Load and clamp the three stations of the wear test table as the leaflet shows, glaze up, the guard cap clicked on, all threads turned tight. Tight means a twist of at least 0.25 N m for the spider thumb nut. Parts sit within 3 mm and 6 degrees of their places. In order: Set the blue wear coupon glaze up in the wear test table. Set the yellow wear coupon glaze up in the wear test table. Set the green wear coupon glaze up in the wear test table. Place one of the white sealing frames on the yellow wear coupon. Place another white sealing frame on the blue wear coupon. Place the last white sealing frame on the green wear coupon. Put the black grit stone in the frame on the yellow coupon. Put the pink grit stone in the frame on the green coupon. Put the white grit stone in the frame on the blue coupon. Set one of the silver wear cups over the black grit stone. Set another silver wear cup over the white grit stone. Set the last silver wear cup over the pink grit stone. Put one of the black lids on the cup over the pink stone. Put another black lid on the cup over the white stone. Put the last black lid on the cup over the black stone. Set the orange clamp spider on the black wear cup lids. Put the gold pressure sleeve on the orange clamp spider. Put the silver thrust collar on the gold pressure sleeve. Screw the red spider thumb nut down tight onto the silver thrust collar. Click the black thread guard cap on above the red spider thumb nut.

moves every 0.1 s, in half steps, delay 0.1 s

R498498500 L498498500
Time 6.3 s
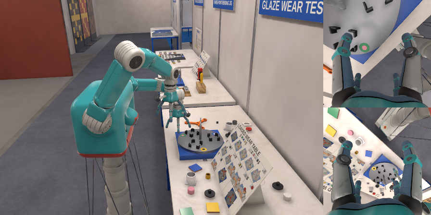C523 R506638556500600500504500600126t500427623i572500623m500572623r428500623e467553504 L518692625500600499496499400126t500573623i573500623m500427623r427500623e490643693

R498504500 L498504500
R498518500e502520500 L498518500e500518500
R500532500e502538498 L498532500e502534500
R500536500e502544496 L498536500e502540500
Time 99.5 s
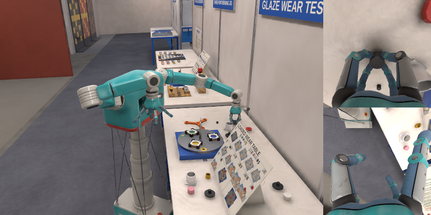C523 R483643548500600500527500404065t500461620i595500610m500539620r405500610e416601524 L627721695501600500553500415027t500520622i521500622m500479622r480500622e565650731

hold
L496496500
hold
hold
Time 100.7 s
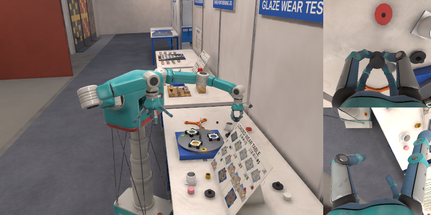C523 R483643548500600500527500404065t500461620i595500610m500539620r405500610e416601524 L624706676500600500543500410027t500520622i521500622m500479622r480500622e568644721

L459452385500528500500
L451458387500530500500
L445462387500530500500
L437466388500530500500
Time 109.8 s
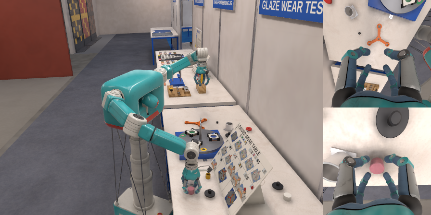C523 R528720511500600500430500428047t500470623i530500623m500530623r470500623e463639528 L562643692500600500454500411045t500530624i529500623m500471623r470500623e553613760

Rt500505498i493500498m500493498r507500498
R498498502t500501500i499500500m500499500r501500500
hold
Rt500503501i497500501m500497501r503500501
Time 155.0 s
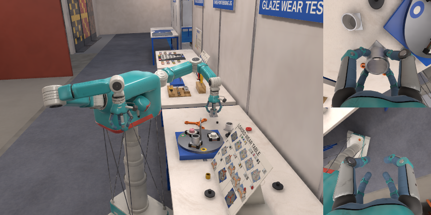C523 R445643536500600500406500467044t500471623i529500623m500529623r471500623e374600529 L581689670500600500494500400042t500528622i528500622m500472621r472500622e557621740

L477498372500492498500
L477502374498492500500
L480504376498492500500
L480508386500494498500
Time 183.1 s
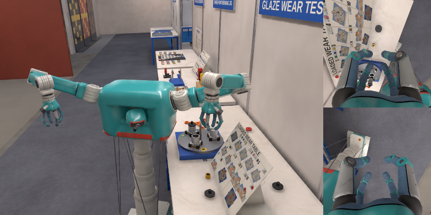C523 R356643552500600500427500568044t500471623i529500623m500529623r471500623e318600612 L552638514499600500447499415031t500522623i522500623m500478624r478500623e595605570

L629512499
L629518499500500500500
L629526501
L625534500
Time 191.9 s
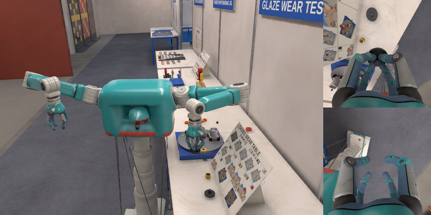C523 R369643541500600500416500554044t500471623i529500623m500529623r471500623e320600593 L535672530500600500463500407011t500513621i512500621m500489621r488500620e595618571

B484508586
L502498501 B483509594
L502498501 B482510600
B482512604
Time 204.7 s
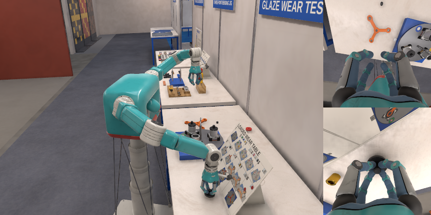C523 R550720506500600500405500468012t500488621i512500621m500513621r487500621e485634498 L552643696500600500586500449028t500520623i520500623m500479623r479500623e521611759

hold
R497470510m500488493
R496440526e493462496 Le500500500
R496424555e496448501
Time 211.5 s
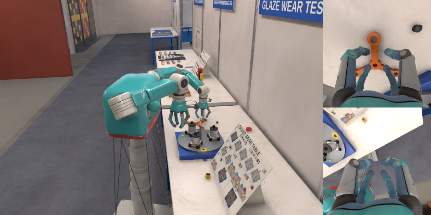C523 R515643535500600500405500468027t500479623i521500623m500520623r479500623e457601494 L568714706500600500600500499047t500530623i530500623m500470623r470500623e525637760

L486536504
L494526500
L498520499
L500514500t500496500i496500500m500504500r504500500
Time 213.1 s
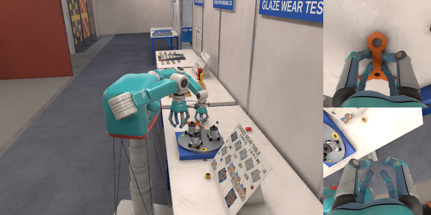C523 R515643536500600500405500468027t500479623i521500623m500520623r479500623e457601494 L565722707499600500600501499025t500519621i519500621m500481621r480500621e525641760

L498402447500516500500
L498396432499518502500
L498400426499520502500
Re498500499 L498404420499524502500e544472453
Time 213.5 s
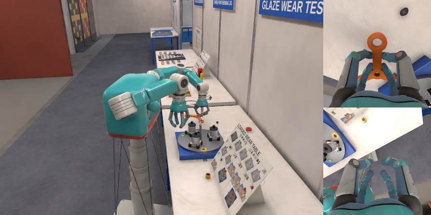C523 R515643536500600500405500468027t500479623i521500623m500520623r479500623e457600494 L565703696499600500599501488025t500519621i519500621m500481621r480500621e529635757

L495408415499526502500
L497412409499526502500
L496418405499526504500
L497426401499528504500t500480488m500531478
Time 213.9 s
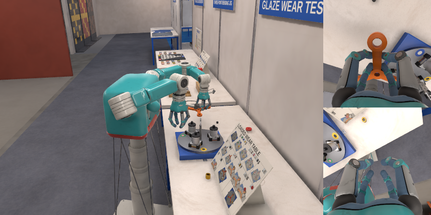C523 R515643536500600500405500468027t500479623i521500623m500520623r479500623e457600494 L565683678499600500595502469025t500519621i519500621m500481621r480500621e539629745

L496434396497528501500
L496442392497526501500
L493452387497524501500
L494468383499524502500
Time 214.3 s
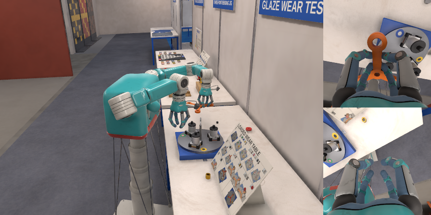C523 R515643536500600500405500468027t500479623i521500623m500520623r479500623e457600494 L564669655497600500587503450025t500519621i519500621m500481621r480500621e549625725

L494484383499522502500
L495500394497518501500
L494514410497514501500
L495522436497510501500
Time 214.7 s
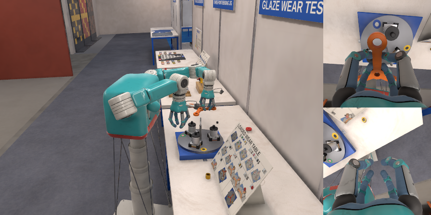C523 R515643535500600500405500468027t500479623i521500623m500520623r479500623e457600494 L563666630495600500577504437025t500519621i519500621m500481621r480500621e553624701

L496520459498506499500
L500510481
hold
L497496501
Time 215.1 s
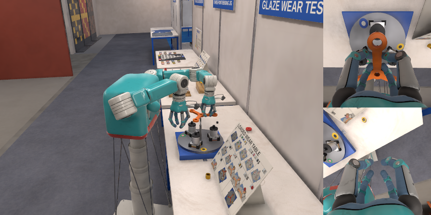C523 R515643535500600500405500468027t500479623i521500623m500520623r479500623e457600494 L563671620495600500574503433025t500519621i519500621m500481621r480500621e552626691

hold
hold
hold
hold
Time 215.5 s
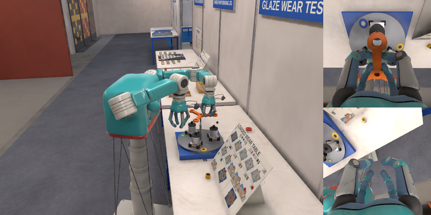C523 R515643536500600500405500468027t500479623i521500623m500520623r479500623e457600494 L563671620496600500574503433025t500519621i519500621m500481621r480500621e552626691

hold
L497496501
hold
hold
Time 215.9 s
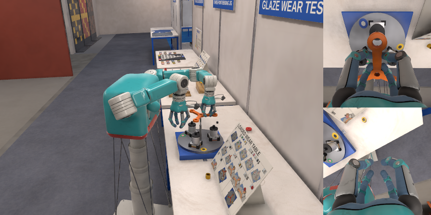C523 R515643536500600500405500468027t500479623i521500623m500520623r479500623e457600494 L563671620496600499574503433025t500519621i519500621m500481621r480500621e552626691

L496500501503502499500i469499479m499531478r532499478
L496504501506502495500
L496506501
L496506499
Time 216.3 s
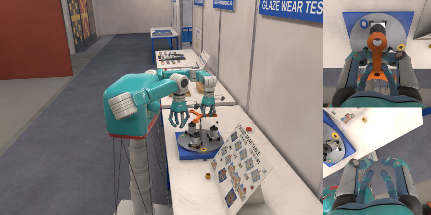C523 R515643536500600500405500468027t500479623i521500623m500520623r479500623e457600494 L562672620497600502574503432025t500519621i519500621m500481621r480500621e552626691

L498506499
L498510499
L497522501
L497536501
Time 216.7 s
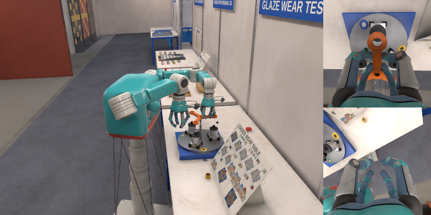C523 R515643536500600500405500468027t500479623i521500623m500520623r479500623e457600494 L562674620498600502574503432025t500519621i519500621m500481621r480500621e552627690

L497544501t500480489i469499479m499531478r532499478
L498542499i469499479m499531478r532499478
L498530499i469499479m499531478r532499478
L497516501i469499479m499531478r532499478
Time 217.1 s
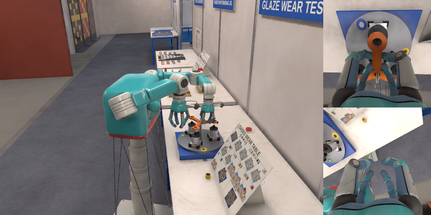C523 R515643536500600500405500468027t500479623i521500623m500520623r479500623e457600494 L562684620498600502574503432025t500519621i519500621m500481621r480500621e552632691

L497510501i469499479m499531478r532499478
L497512501i469499479m499531478r532499478
L497518501i469499479m499531478r532499478
L497522501i469499479m499531478r532499478
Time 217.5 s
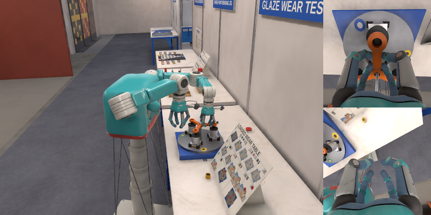C523 R515643535500600500405500468027t500479623i521500623m500520623r479500623e457600494 L562688620498600502574503433025t500519621i519500621m500481621r480500621e552634691

L496518501i469499479m499531477r532499477
L496510501i469499479m499531477r532499477
Li469498479m499531477r532499477
Li469498479m499531477r532498477
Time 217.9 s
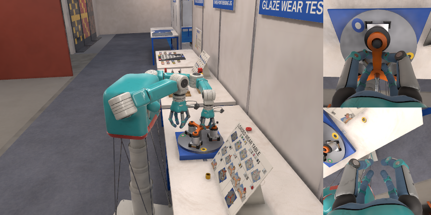C523 R515643535500600500405500468027t500479623i521500623m500520623r479500623e457600494 L562692620498600502574503433025t500519621i519500621m500481621r480500621e552637691

Li469498479m499531477r532498477
Li469498479m499531477r532498477
L497498501t500485492i476499485m499525484r526499484
Lt500495498i491499496m500509496r510499496
Lt500501500i501500500m500499500r499500500
Lt500502500i502500500m500498500r498500500
Lt500503500i503500500m500497500r497500500
Lr497500500
L498498499i502500500m500498500
L498498499
R502500501t500495500i504500500m500505500r496500500 L498492499
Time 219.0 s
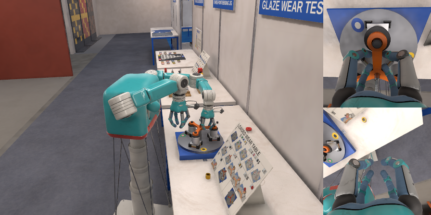C523 R515643536500600500405500468027t500479623i521500623m500520623r479500623e457600494 L562692620497600502574503432033t500524621i523500621m500477622r476500621e552637691

R520516502501496498500t500493500i507500500m500507500r493500500 L498468499
R542538505501490496500r494500500 L499438502t500501500i501500500m500498500
R562564509502482494500 L499410502t500503501i503500501m500497501r498500501
R572582510500476492500e558524508 L500392508t500504501i504500501m500496501r497500501
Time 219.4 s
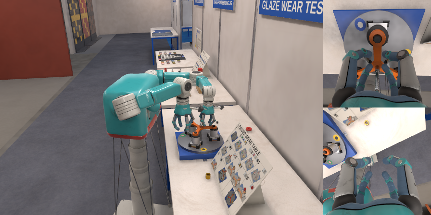C523 R522649536502600500407502463040t500473623i526500623m500526623r474500623e460602494 L562684620498600502574503432035t500524621i524500622m500475622r475500621e552633691

R572594510499472491500e558528508 L493398542t500503501m500497501r497500501
R570602509499470489500e556538507 L486414579t500502501i502500501
R566606510500468487500e554548508 L485430604499500497500r498500501
R558610510498466487500e548552508 L483440610t500501501i501500501e485454608
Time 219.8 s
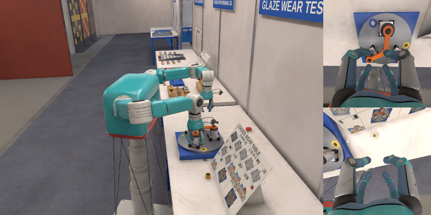C523 R538671538508600501417507445041t500472623i528500623m500527623r473500623e473608496 L561663632498600501574502432042t500528623i528500623m500472623r473500623e552622699

R550614507498466487500e545556510 L482448614e474450611
R544614505497468489500 L481452616e466466611
R536608505497474489500 L482458618500500500500e457480610
R528596504499480491500 L482462620
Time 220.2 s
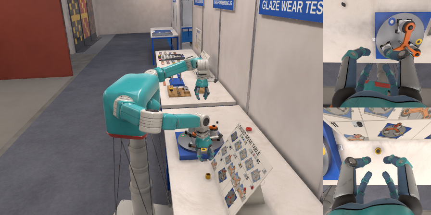C523 R549696540515599502434512426041t500472623i528500623m500527623r473500623e484620498 L557653656499600501574501432043t500528623i529500623m500472623r471500623e547614723

R516574503498486493500 L480466619500500500500
R508552500497490495500 L480468617
R504526501 L483474610
L484478593
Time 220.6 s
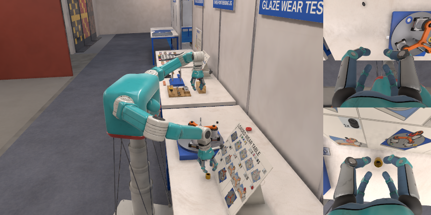C523 R553711540518598502442513420041t500472623i528500623m500527623r473500623e488630500 L554646682500600500574500432043t500528623i529500623m500472623r471500623e534611747

L488482572
L491486550
L494492525
hold
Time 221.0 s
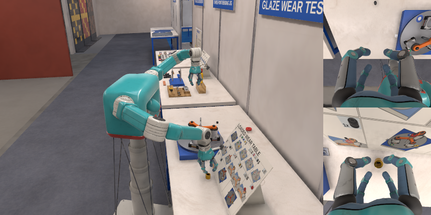C523 R553711540519598502442513420041t500472623i528500623m500527623r473500623e489631500 L551643696500600500574500432043t500528623i529500623m500472623r471500623e522610759

L500498500
hold
hold
hold
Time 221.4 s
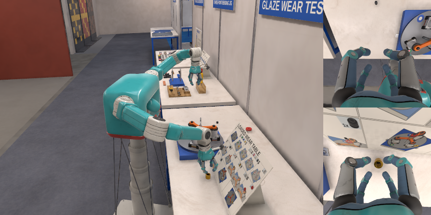C523 R553711540519598502442513420041t500472623i528500623m500527623r473500623e489631500 L552643696500600500574500432043t500528623i529500623m500472623r471500623e521610759

R495518494
R492536491
R494538494
R498528499
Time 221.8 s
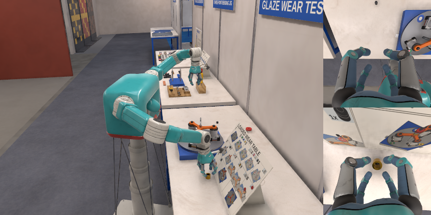C523 R553717539519598502441513420041t500472623i528500623m500527623r473500623e489633500 L552643696500600500574500432043t500528623i529500623m500472623r471500623e521610759

R497522501
R498514499t500504500i496500500m500496500r504500500
R498510499t500505500m500495500r505500500
R500506500t500505500i496500500
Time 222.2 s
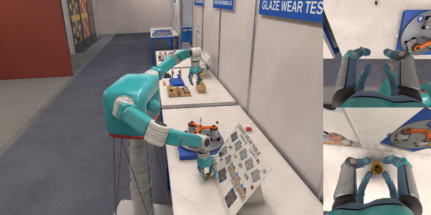C523 R553721539519598502441513420038t500474623i526500623m500526623r474500623e489636501 L552643696500600500574500432043t500528623i529500623m500472623r471500623e521610759

Rt500502499i497500499m500497499r503500499
Rt500507497i489500496m500489496r511500496
R497498501t500510496i485500494m500485494r515500494
Rt500513494i481500491m500481491r519500491
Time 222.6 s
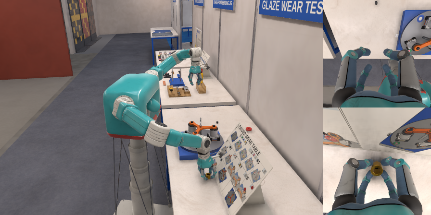C523 R553722539519598502442513420024t500481621i519500621m500518621r482500621e489637501 L552643696500600500574500432043t500528623i529500623m500472623r471500623e521610759

Ri485500493m500485493r515500493
hold
Ri485500492m500485492r515500492
Ri484500492r516500492
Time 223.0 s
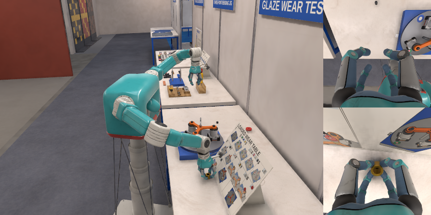C523 R553722539519598502442513420020t500483621i517500621m500516621r483500621e489637501 L552643696500600500574500432043t500528623i529500623m500472623r471500623e521610759

Rt500510495r516500491
Rt500511495m500484491
Ri483500491r517500491
R499492502m500483491
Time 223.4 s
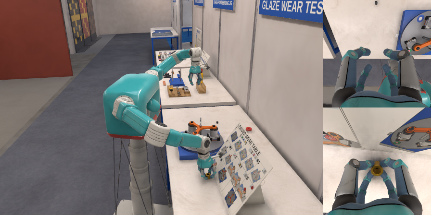C523 R553722539519598502442513420020t500483621i517500621m500516621r484500621e489637501 L552643696500600500574500432043t500528623i529500623m500472623r471500623e521610759

R498468508t500511494r517500490
R499440516
R500416535e505454504 Le500500500
R499404558e515448513
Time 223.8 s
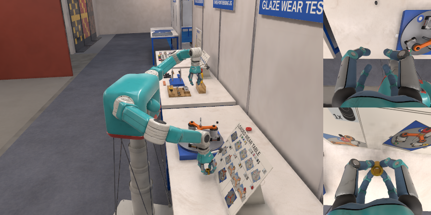C523 R553714542519598502442513420020t500483621i517500621m500516621r484500621e489634501 L552643696500600500574500432043t500528623i529500623m500472623r471500623e521610759

R500402575e525452522
R499404584e529456528
R500406588e535458536
R498410594e539458543
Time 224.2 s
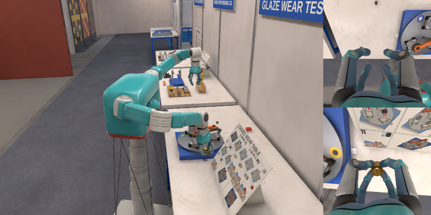C523 R552693558519598502442513420020t500483621i517500621m500516621r484500621e494623505 L552643696500600500574500432043t500528623i529500623m500472623r471500623e521610759

R498418600e544460553
R499424604e546460562
R500432609
R499440613
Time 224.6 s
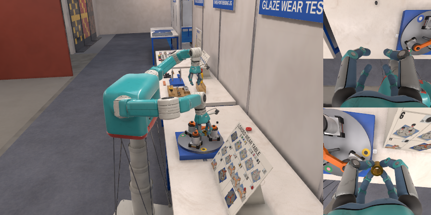C523 R552676580519598502442513420020t500483621i517500621m500516621r484500621e503614516 L552643696500600500574501432043t500528623i529500623m500472623r471500623e521610759

R499452619
R499464619
R497478610
R499490598
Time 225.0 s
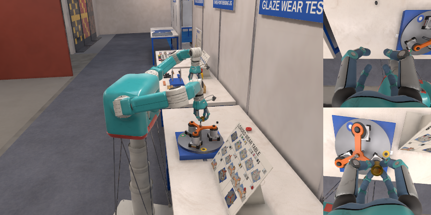C523 R552668606518598502442513420020t500483621i517500621m500516621r484500621e513608535 L552643696500600500574500432043t500528623i529500623m500472623r471500623e521610759

R498502575
R497508549
R499506525
hold
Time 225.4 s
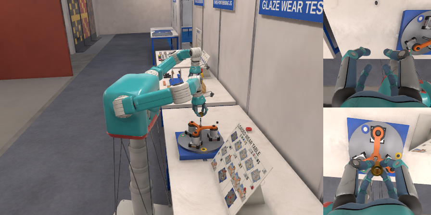C523 R552669620518598502442513420020t500483621i517500621m500516621r484500621e518609550 L552643696500600500574500432043t500528623i529500623m500472623r471500623e521610759

hold
hold
hold
R497502501501500504500
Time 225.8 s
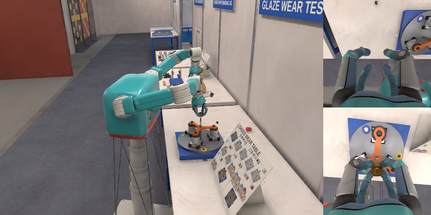C523 R552669620518598503442513420020t500483621i517500621m500516621r484500621e518609551 L552643696500600500574500432043t500528623i529500623m500472623r471500623e521610759

R497508501500500508500
R497510501
R497508501
R497508501
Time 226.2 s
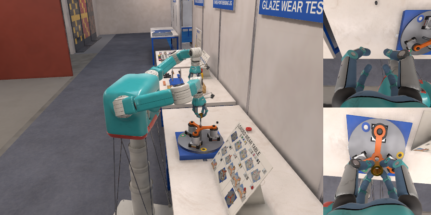C523 R552671620515599502441511420020t500483621i517500621m500516621r484500621e519610552 L552643696500600500574500432043t500528623i529500623m500472623r471500623e521610759

R498512499
R498524499
R497538501
R497544501
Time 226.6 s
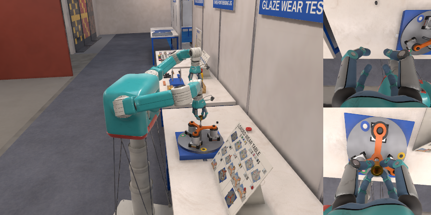C523 R552676620515599502441511420020t500483621i517500621m500516621r484500621e519613552 L552643696500600500574500432043t500528623i529500623m500472623r471500623e521610759

R498542499
R497530501
R497518501
R498514499
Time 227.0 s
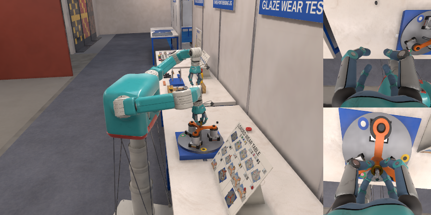C523 R552684621515599502441511420020t500483621i517500621m500516621r484500621e520617552 L552643696500600500574500432043t500528623i529500623m500472623r471500623e521610759

R498514499
R497512501
R499506502
R500502500
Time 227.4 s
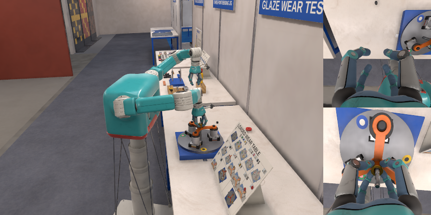C523 R552688621515599502441511420020t500483621i517500621m500516621r484500621e521619552 L552643696500600500574500432043t500528623i529500623m500472623r471500623e521610759

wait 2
Rt500508496i487500493m500487493r513500493
Rt500503499i495500498m500495498r505500498
Rt500499500i501500500m500501500r499500500
Rt500498500i502500500m500502500r498500500
Rt500497500i503500500m500503500r498500500
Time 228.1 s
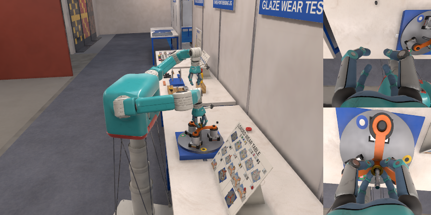C523 R552688621515599502441511420023t500481621i518500621m500518621r482500621e521620552 L551643696500600500574500432043t500528623i529500623m500472623r471500623e521610759

Ri502500500m500502500
Rt500499500i501500500r499500500
hold
R497492501
R497468501t500499501i502500501m500502501r498500501
